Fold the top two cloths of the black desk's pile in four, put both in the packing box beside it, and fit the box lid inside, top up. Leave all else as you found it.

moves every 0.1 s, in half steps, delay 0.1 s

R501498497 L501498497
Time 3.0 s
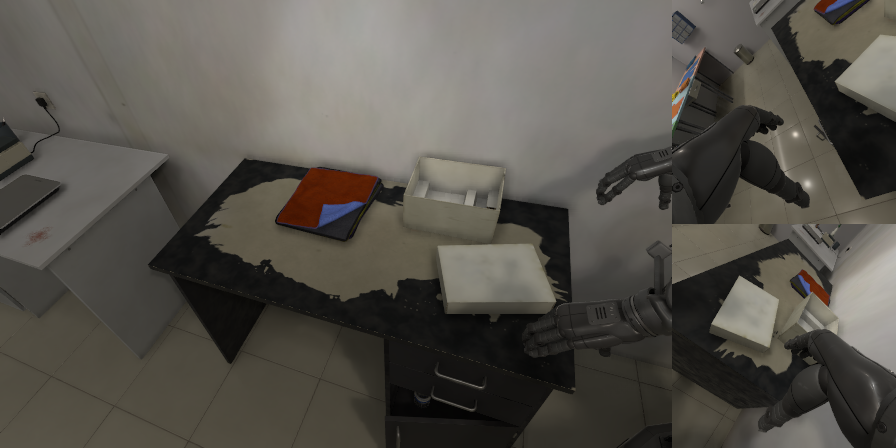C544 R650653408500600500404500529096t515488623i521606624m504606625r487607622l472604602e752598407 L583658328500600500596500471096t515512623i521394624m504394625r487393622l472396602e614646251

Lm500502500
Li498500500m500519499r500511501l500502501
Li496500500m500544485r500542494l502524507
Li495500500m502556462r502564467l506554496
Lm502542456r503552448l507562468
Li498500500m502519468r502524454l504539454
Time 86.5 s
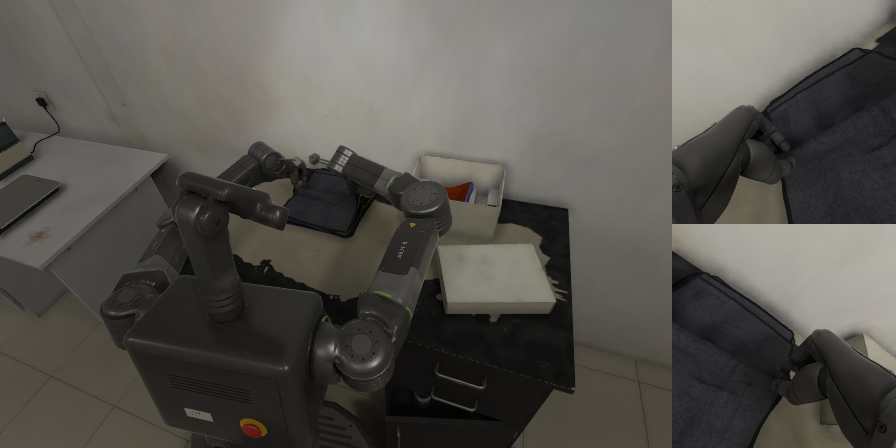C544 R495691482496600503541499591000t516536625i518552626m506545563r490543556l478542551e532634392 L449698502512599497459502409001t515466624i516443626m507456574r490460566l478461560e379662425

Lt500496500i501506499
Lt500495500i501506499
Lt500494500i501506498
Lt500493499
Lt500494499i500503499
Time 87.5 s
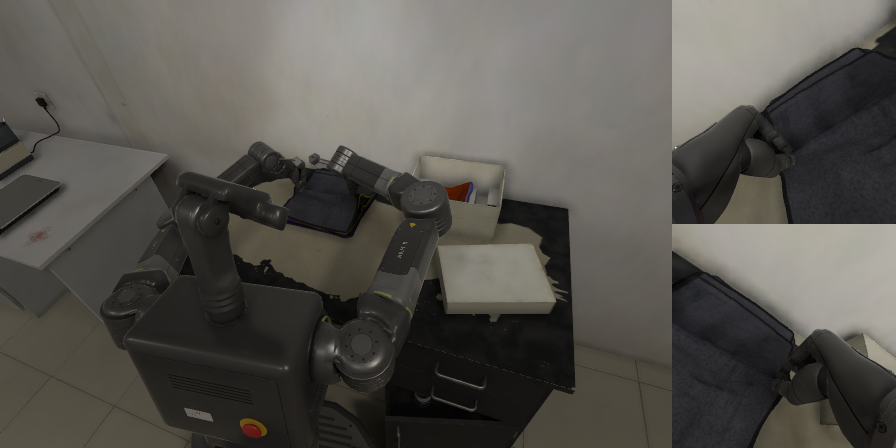C544 R495691482496600503541499591000t516536625i518552626m506545563r490543556l478542551e532634392 L449698502512599497459502409000t515462625i518447626m507456571r490460563l479461557e379662425

Lt501486495i501513495m500500497l501500498
Lt502485495m500500497r500500497l500500498
Lm500500497r500500497l500500498
Lm500500497l500500498
Lm500500497r500499497l500499498
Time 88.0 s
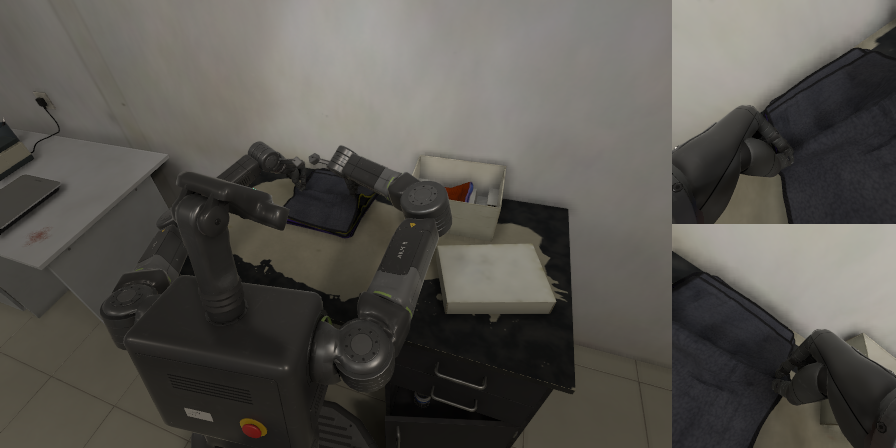C544 R495691482496600503541499591000t516536625i518552626m506545563r490543556l478542551e532634392 L449698502512599497459502409000t514460625i518451625m507456567r490460559l479460554e379662425

Lm500500497l500499498
Lm500499498
Lm500499498r500499499l500499499
Ll500499499
Lr499499499
Lr499499499
hold
Lr500499499
Lt502488496i501509496m500500501r500499500
L499494498t502501499i499496500m500501505r500500503l501502502
R501496497 L499490498t501515500i497481502m500501506r500502509l500501504
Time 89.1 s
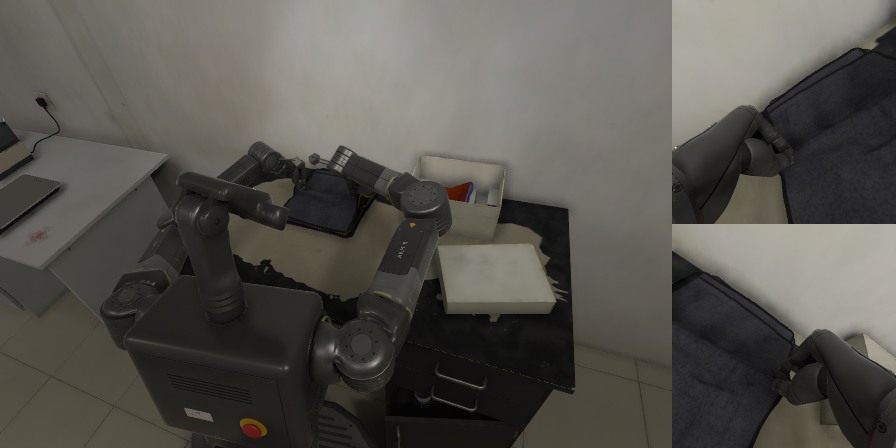C544 R495691482496600503541499591000t516536625i518552626m506545563r490543556l478542551e532634392 L449698502512599497459502409000t514460625i518451625m507455563r490457556l478458551e379662425

L501488497t501518500i497476502m500502508r500501506l500502505
R499494498 L502488496499500498500i498477500m500501507r500501503l500501504
R499490498e494492501 L504490495i499490498m500500502r500500502l500500502
R499486498 L504492495498500497500m500500502l501500502
R499484498 L503494494498500497500m499499502r500500502
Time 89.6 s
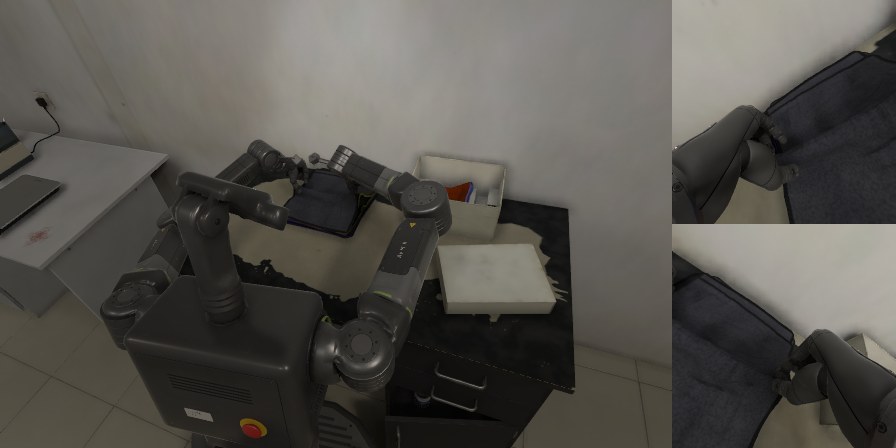C544 R495691482496600503541499591000t516536625i518552626m506545563r490543556l478542551e532633392 L450696502512599496459502409021t514478625i515427626m507457572r490459563l478461557e379661425

R497484499 L503496494497500495500r500500502l501500502
R497484499 L503496494l500500502
R499486498 L504496495500500496500r500501501
R499488498 L504496495500500496500
R499490498 L502496496
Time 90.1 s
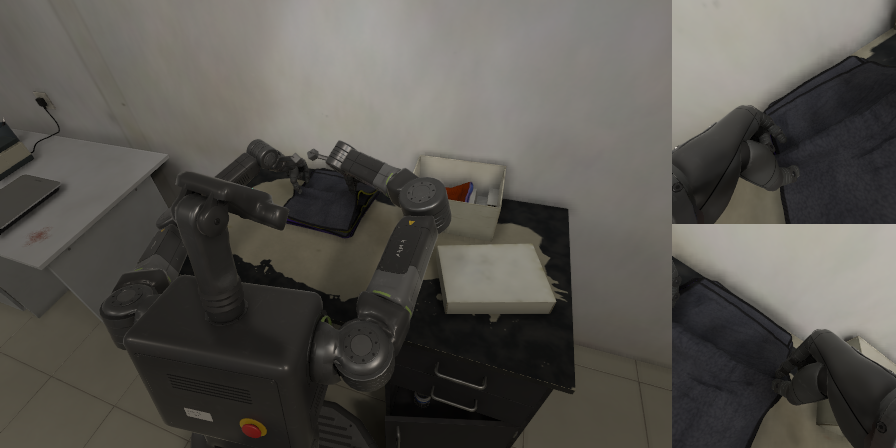C544 R494688482496600503541499591000t516536625i518552626m506545563r490543556l478542551e532631392 L451696501516599495459502409022t515479625i515427625m506456574r490459566l478461559e379661425

hold
hold
hold
L501510497t500493499i500504500
L502522499
L502522499i500504500
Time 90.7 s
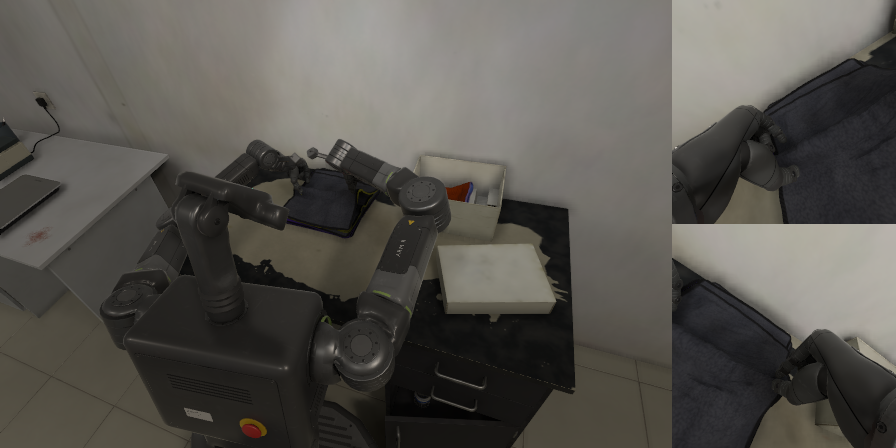C544 R494687482496600503541499591000t516536625i518552626m506545563r490543556l478542551e532631392 L451696501517598495459502409021t515478625i515427625m506456574r490460566l478461560e379662425

Lt500496500i500504500
L499498498i500504500
Lt500497500i500504500
Lt500497500i500505500
Lt500497500i500505500
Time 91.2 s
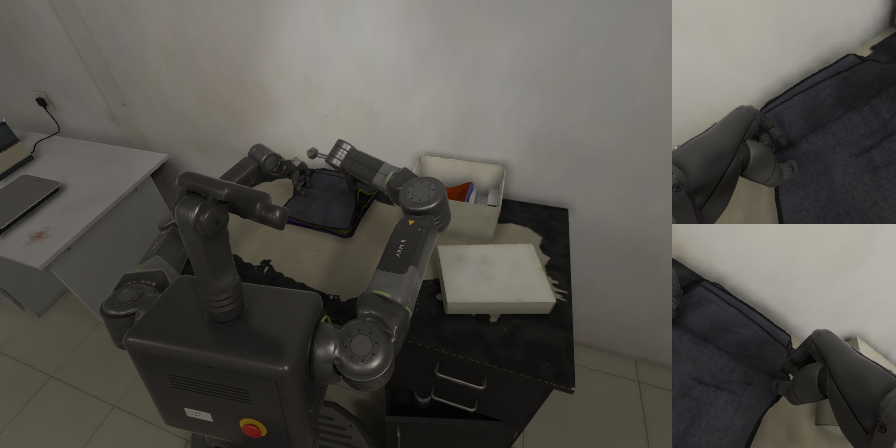C544 R494687482496600503541499591000t516536625i518552626m506545563r490543556l478542551e532631392 L451699501517598495459502409011t515470624i515433625m506456574r490460566l478461560e379663424

Lt500497500i500505500
Lt500497500i500505500
Lt500496500i500505500
Li500505500
Lt500496500i501505500
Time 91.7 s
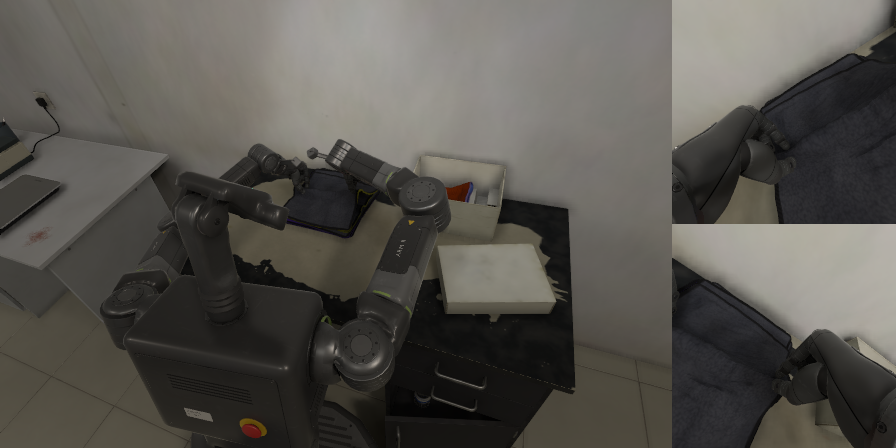C544 R494687482496600503541499591000t516536625i518552626m506545563r490543556l478542551e532631392 L451699501517598494459502409002t515466624i516440626m506456574r490460566l478461560e379663424

Lt500496500i501505500
Lt500496500i501506500
Lt500495500i501506499
Lt500494500i501507499
Lt500492500i501508498
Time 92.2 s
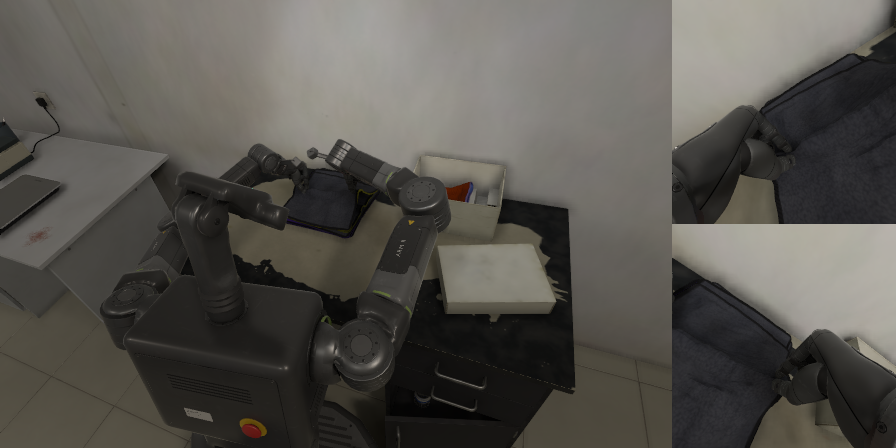C544 R494687482496600503541499591000t516536625i518552626m506545563r490543556l478542551e532631392 L451699501517598495459502409000t515463625i516445626m506456574r490460566l478461560e379663424

Lt500494498i501507498
Lt501488496i502512496m501500498r500500498l501500499
Lt502484494i503517494m501500497r500500497l501500497
L501490497t501485495i502514495
L501480497t500487496i501512496m500500497r500500497
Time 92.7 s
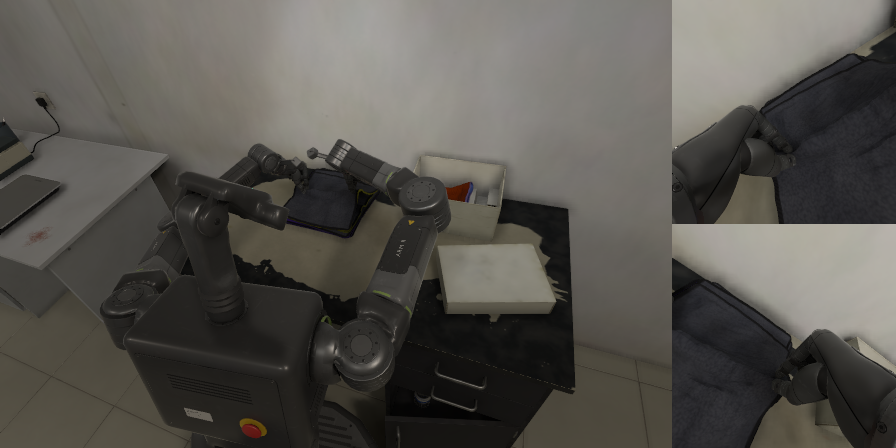C544 R494687482496600503541499591000t516536625i518552626m506545563r490543556l478542551e532631392 L451699501517598495459502409000t516463626i517446626m506456573r490460564l479461558e379663424

L501466497t500489497i500510497m500500497r500500497l500500498
L499454498t500490497i501509497m500500497l500500498
L499450498t500490497m500500497r500499498l500499498
L501456497t500490497i501507498m500500499
L501470497t500490497r500499500
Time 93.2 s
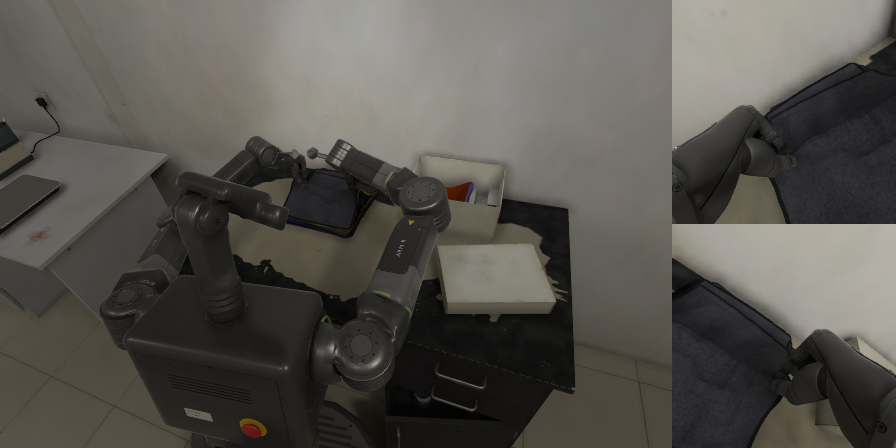C544 R494687482496600503541499591000t516536625i518552626m506545563r490543556l478542551e532631392 L451691501517598495459502409000t515464626i517447626m507456568r490460561l479460555e379660425

Lm500500502r500500501l500500501
Lr500500502
Lt500491498i500506498l500501502
Lm500500501
Li501506498r500500501
R500494496 L500494496t500489497i501507498m500500501
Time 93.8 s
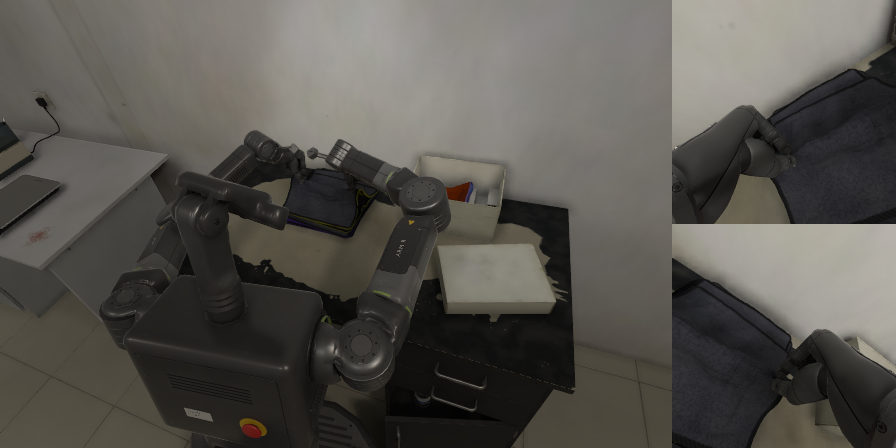C544 R494687482496600503541499591000t516536625i518552626m506545563r490543556l478542551e532631392 L451688501517598495459502409000t515464626i516447626m507456570r490459562l478461556e380658425

R499484494i501487495 L499484494t501485495i502512496m500500499r500500499l501499499
R497470490t500513496 L495468491t501483494i502514495m500500497r500500497l501499498e495480503
R496444484 L494442485
R494422478t501515496 L491420480m500500497r500500497l500499498
R492410474i502488496e501452486 L491410473m500500497r500499497l500500498
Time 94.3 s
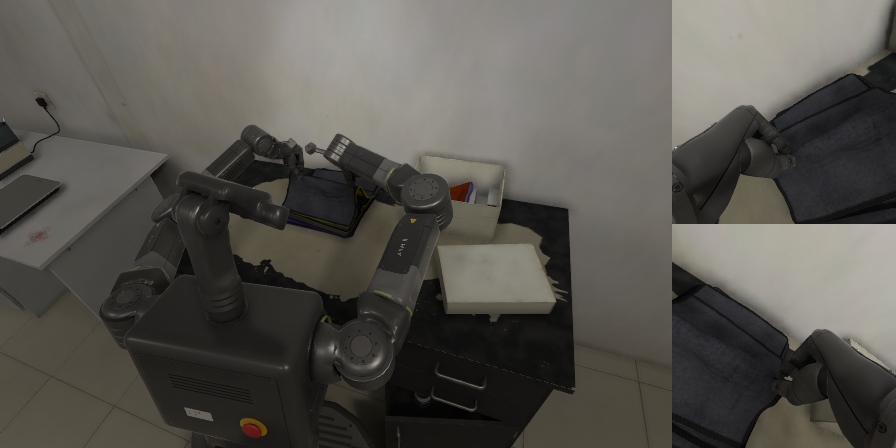C544 R493680480496600503541499591000t515535625i517550625m506545563r490543556l478542551e532628392 L450681499517598495459502409000t515464626i516447626m507456567r490459560l479460555e378655426

R488412467e501454486 L488412467t501483495m500500497l500499498
R484430456t502517495i502489496e510462481 L481430455m500500497r500499498l500499498
R478454441500498500500t502517495e517474481 L476454438498498501500m500499498l500499498
R474482425500496500500e526478476 L469480421498496501500r499499499
R469494417500494500500 L466494409500494500500r499499499
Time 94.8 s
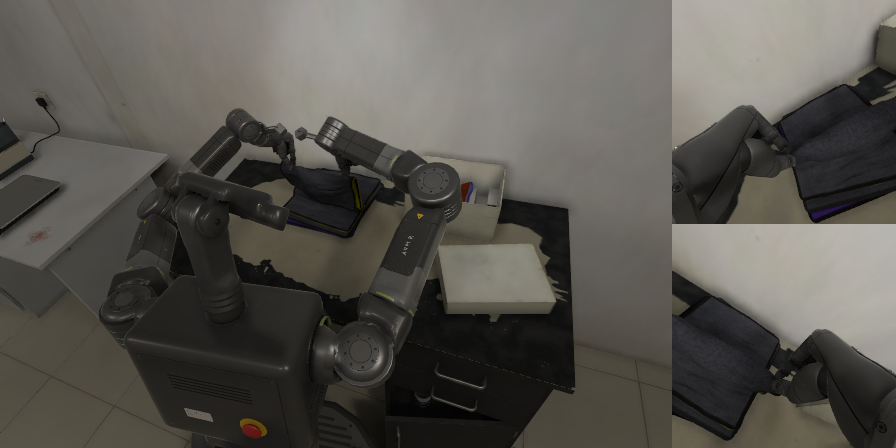C544 R490664470496600503541498591000t514535625i517550625m506545563r490543556l478542551e535618387 L446665489517598495460502408000t515463626i516447626m507455563r490458557l478458551e372649425

R467504410500494500500 L463504403
R467508413498494501500 L464508405498496501500r500499499
R472518422 L468518415498496501500
R475530432 L473530424
R477548439500498500500e508508498 L477548435
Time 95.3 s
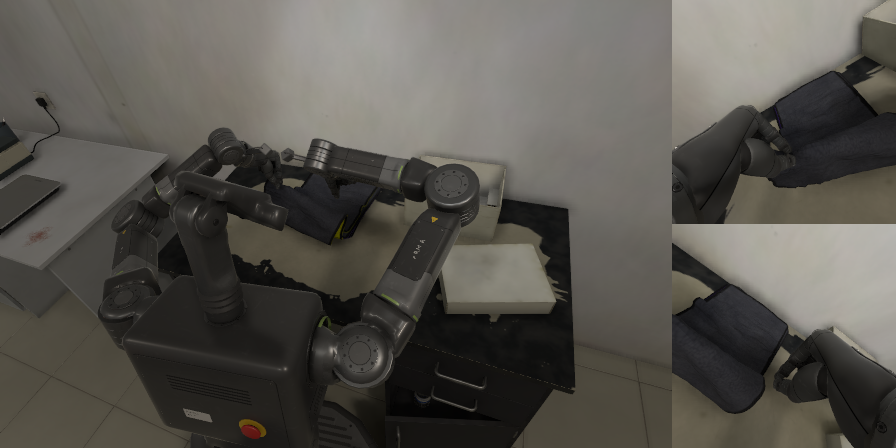C544 R483666452496600504537498593000t514538625i518548624m506545563r490543556l478542551e541616381 L439666469517598496463502407000t515463626i516447626m507455563r490457556l478458551e356653420

R478558446 L480558445497500499500e456526475
R480564445t501506499i499500500m500500502r500499502l501500501 L479564447
R479562443m500499505r500498504l501499504 L480560445
R477564439t501505499i500501500m500499507r500498506l501498505 L478562441
R476562438t501505499i500498500m500499506r500499505l500498505 L478560441
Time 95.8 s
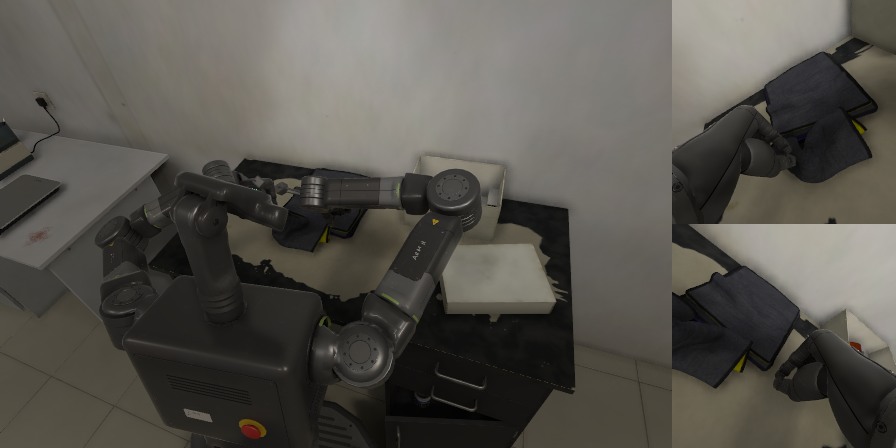C544 R477681437496600504536498593000t514539625i517550625m506544566r490542559l479541553e543619382 L433682454517598495464502407000t515463626i516447626m507455563r490457556l478458551e344659413

R478562437m500500504r500499504 L477560439
R476562438t501504499i500499500m500500503l500500502e486524520 L479560438
R476562438t502507498i501495499m500500501r500500501l501500500e481526523 L479560438
R476562438m500500499r500500499l501500499e477530525 L478560441
R478560441t501506498m500500497r500501498l501500498e477534525 L479556443
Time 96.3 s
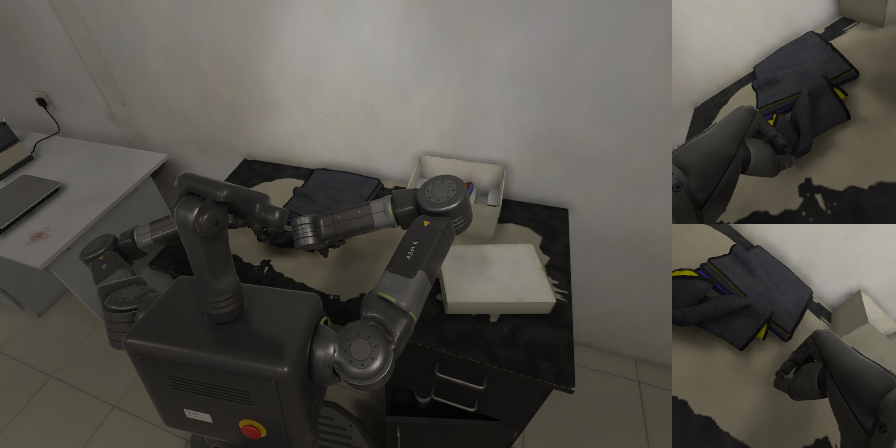C544 R471697422496600504536498593000t514540625i517551625m506544572r490540563l479539557e540626386 L427697440517598495464502407000t515463626i516447626m507455563r490457556l478458551e335666405

R479556443t501502499i500499500m500500499r500500499l500500499e473536525 L480554445
R484544456t501502499i500501500m500500501r500500501l500500501e477530520 L484542456
R489530469m500500503r500500502l500500502 L489528469
R496514484t501504499i500500499r500500502 L496512484
Rt501503499i500501500m500500502r500500502l500500502
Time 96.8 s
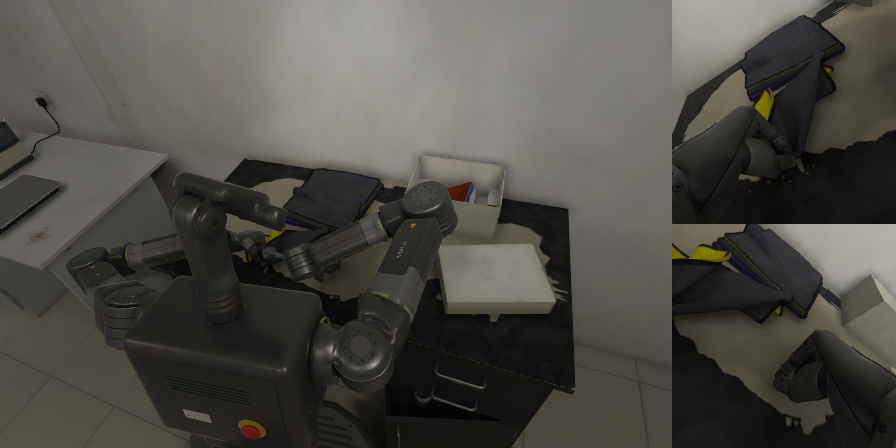C544 R467708412496600504536498593000t514538625i517549625m506543572r490541564l478539557e534633391 L423707429517598495464502407000t515463626i516447626m507455563r490457556l478458551e328669397

hold
Rm500500501
hold
Rt501504499l501500500
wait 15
Rt501503499
hold
hold
Rt500504498
hold
Rm500500499r500500499l500500499
Rt501506499i501500500m500500498r500500498
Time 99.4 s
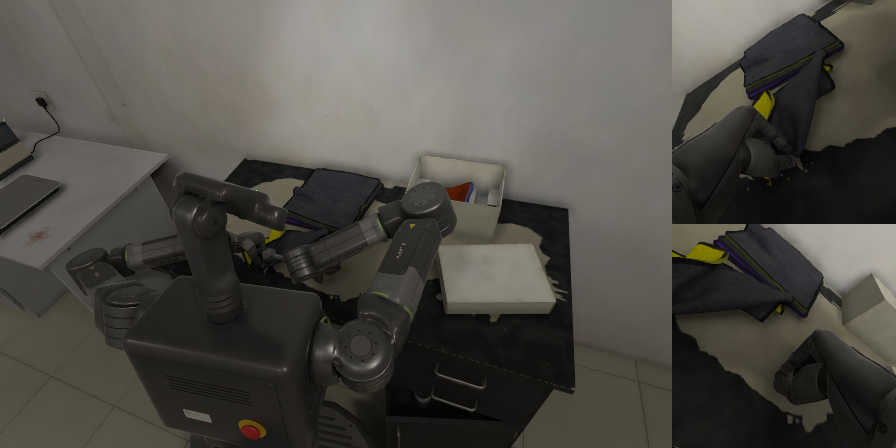C544 R467708411496600503536498593000t514538624i518549625m506544572r490541564l479539558e534634392 L423708429517598495464502407000t515463626i516447626m507455563r490457556l478458551e328669396

Rm500500497r500500497l500500498
Rm500500497l500500498
Rt501504499i500502500
Rt500503499i499502500m500500501r500500501
Ri499502500l501500501
Rm500500502
Rr500500501
Ri500502500
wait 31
Ri500503500
hold
hold
hold
Ri500502500
hold
hold
hold
hold
hold
hold
hold
hold
hold
hold
hold
hold
hold
hold
hold
hold
hold
R503496498499500503500t501501499i500504501 L503492501
R505492501500500504500t501490500i499516503m500500501r500500501l500500501 L505486504t502482494i503515494
R510482506503500510500t501477500i498530502m500500502r500500502l500500502 L509474508
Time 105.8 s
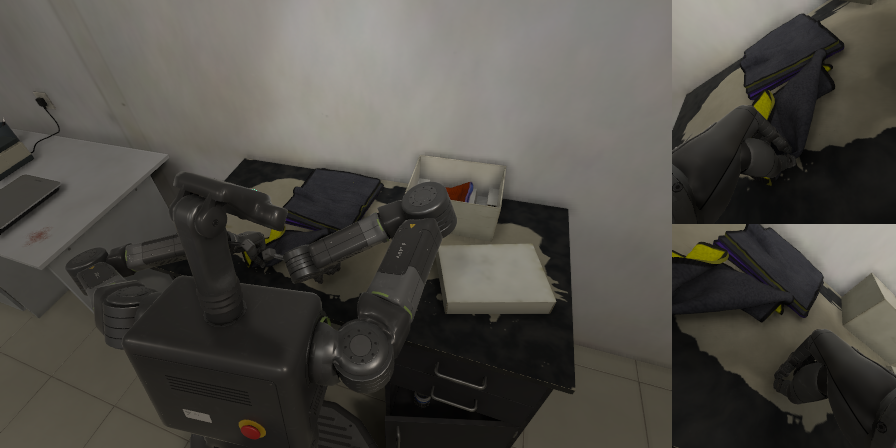C544 R467708411496600503536499593000t514538625i518549625m506544572r490540564l479539558e534634391 L423707429517598495464502407000t515463626i516447626m507455563r490457556l478458551e328669396

R515474510505500513500t500473500i497532501m500500502 L511464512i503516494
R520466511505500518500i498526498 L516448516
R522462515507500521500t500491500i499510498 L518440520
R524458518509500525500 L520432523e527476535
R524456518509500525500t501500500 L520430523e530472536
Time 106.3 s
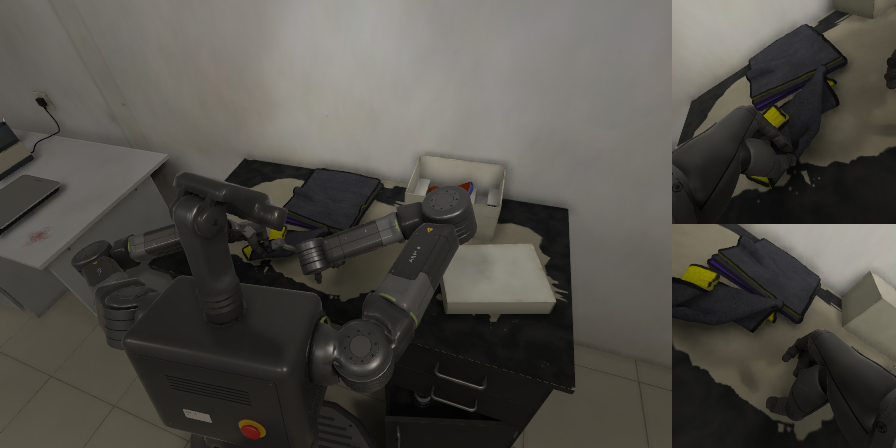C544 R470702414484599507536500593038t514511624i515584626m506543574r490540566l479539559e544632385 L426698433517598495464502407000t516463626i518447626m507455563r490457556l478458551e332667401

R524458518508500523500 L517430522e529472534
R520462519508500523500e549498449 L516430521501500502500e529472532
R515466519508500523500t500501500i500499500 L515428519
R514468520507500521500 L514426517
R511472519509500520500 L511426515
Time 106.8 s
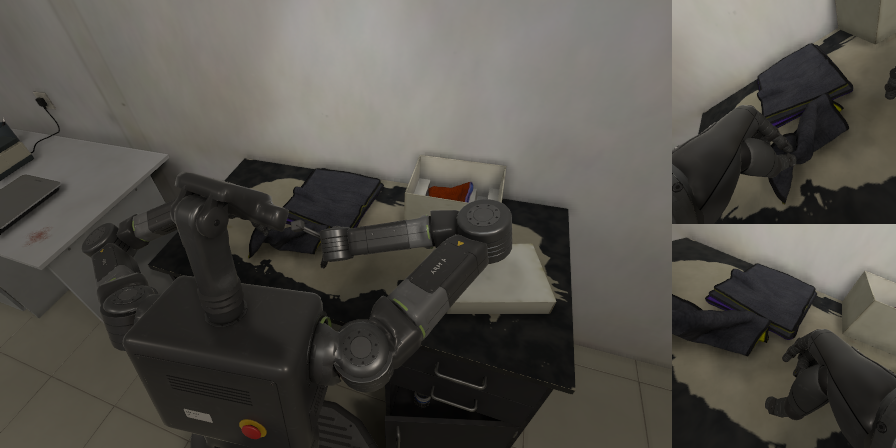C544 R474693419467593513536500593038t515511624i515583626m506544574r490540566l479539559e558632372 L430683438517598495464502407000t516463626i518447626m507455563r490457556l478458551e338660409

R511472519509500520500 L511424515499500503500
R511472519509500520500 L511424515
R511472519507500521500 L511424515
R509472520506500519500 L508426514501500502500
R508472518508500518500 L508426514
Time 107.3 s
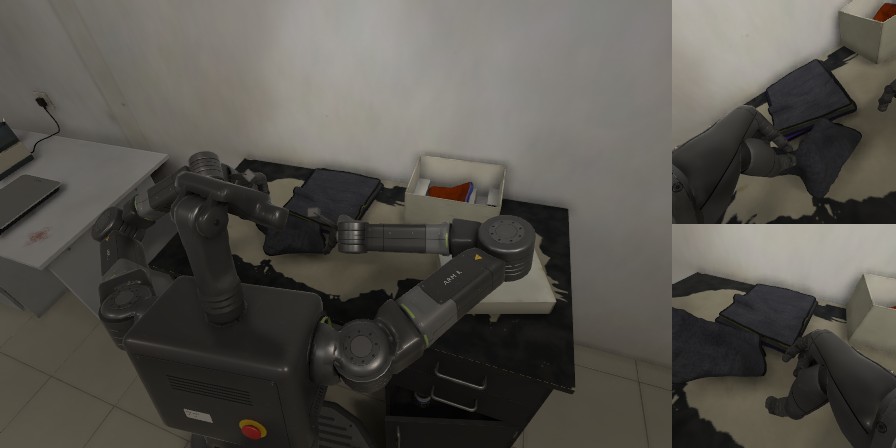C544 R476686425450584519536500593037t515511625i515582626m506544574r490540566l479539559e564635364 L433664443515599495464501407000t516463626i518447626m507455563r490457556l478458551e346652415

R508472518508500518500 L511428515501500502500
R508476518508500518500 L510432513
R507478517507500517500 L509438511499500503500
R505482513505500513500e507502484 L507450508e521464509
R504486507503500510500 L504464507
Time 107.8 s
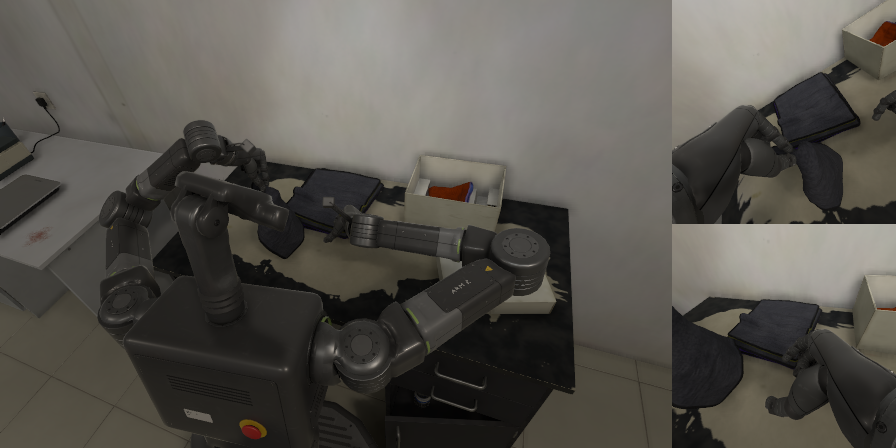C544 R478680430438575524536500593037t515511625i515582626m506544574r490540566l479539559e568638358 L435648447514599495464500407000t516463626i518447626m507455563r490457556l478458551e353643419

R502490503504500507500 L500476504
R500494500502500503500 L498488501
L499494498
hold
hold
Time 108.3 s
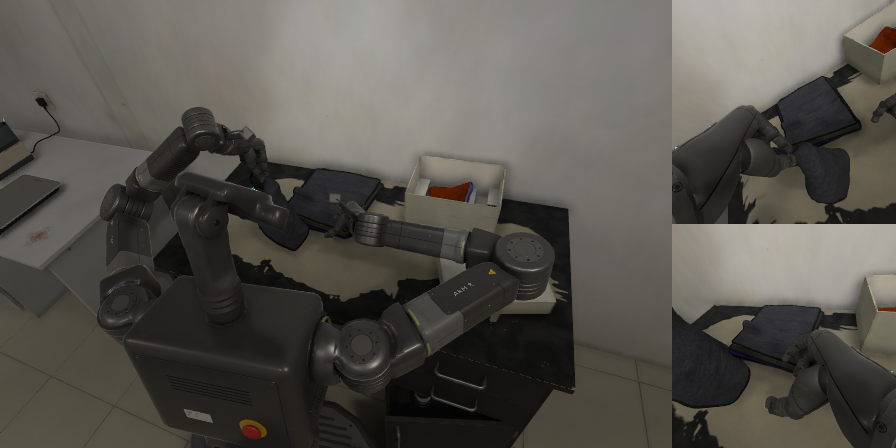C544 R478678432434571525536500593037t515511625i515582626m506544574r490540566l479539559e569638356 L436643448513599495464500407000t516463626i518447626m507455563r490457556l478458551e355639420

hold
hold
R496498498
hold
hold
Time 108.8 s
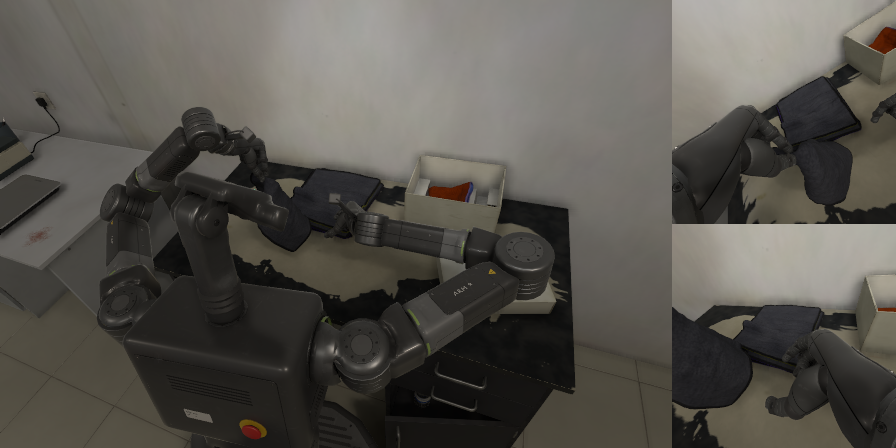C544 R478678431434571525536500593037t515511625i515582626m506544574r490540566l479539559e569638356 L436643448513599495464500407000t516463626i518447626m507455563r490457556l478458551e355639420

hold
hold
hold
hold
hold
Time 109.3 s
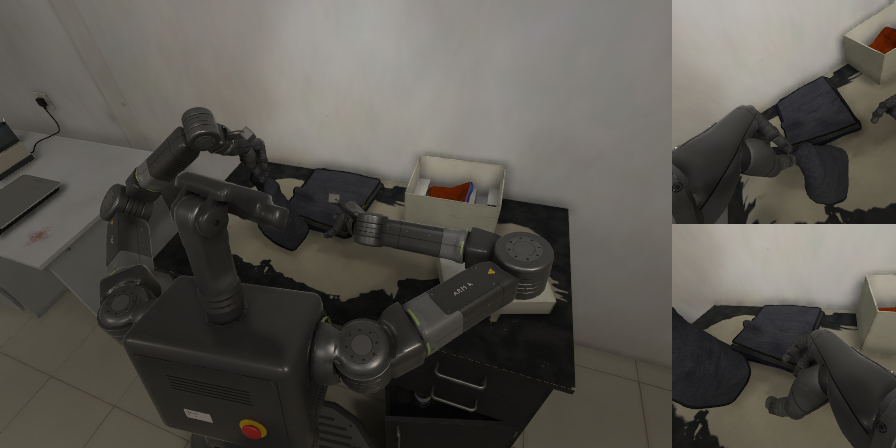C544 R478678431434571525536500593037t515511625i515582626m506544574r490540566l479539559e569638356 L436643448513599495464500407000t516463626i518447626m507455563r490457556l478458551e355639420

hold
hold
hold
hold
hold
